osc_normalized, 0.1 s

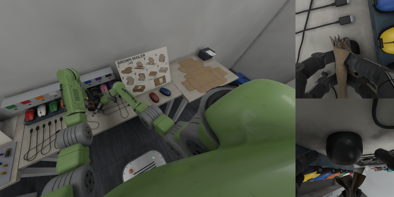R 623 131 821, 22 79 -57, -96 27 0, 77, tips 19 -43 146, 18 49 146, -18 95 135, -18 -70 146. L 627 172 869, 3 10 -99, 97 -25 0, 2, tips 19 2 147, 18 -16 147, -18 -12 147, -18 6 147. Base. Camera 98 -32 1490, 49 -26 -83, -46 -89 0

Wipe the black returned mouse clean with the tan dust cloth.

[0.003, 0.016, -0.016, 0.000, 0.000, 0.000, -0.21, 0.000, 0.000, 0.000, 0.000, 0.000, 0.000, 0.000, 0.000, 0.000, 0.000, 0.000, 0.000, 0.012, -0.016, -0.015, 0.000, 0.000, 0.000, 1.00, 0.000, 0.000, 0.000, 0.000, 0.000, 0.000, 0.000, 0.000, 0.000, 0.000, 0.000, 0.000, 0.000, 0.000, 0.000]
